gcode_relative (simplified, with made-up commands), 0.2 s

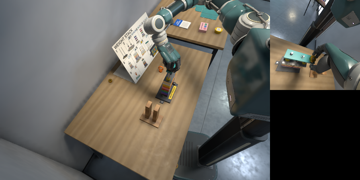R 303 -191 278, 0 0 -100, -86 52 0, 31, tips 16 23 124, 24 72 125, 6 67 124, -10 40 66, -22 39 60. Base. Camera 339 371 868, 15 -55 -82, -98 -21 -4

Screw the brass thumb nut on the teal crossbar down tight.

G91 G1 X-2.8 Y0.0 Z-0.4 A0.0 B0.0 C0.0 S29.4
M100 (middle) 0.5 3.4 1.6
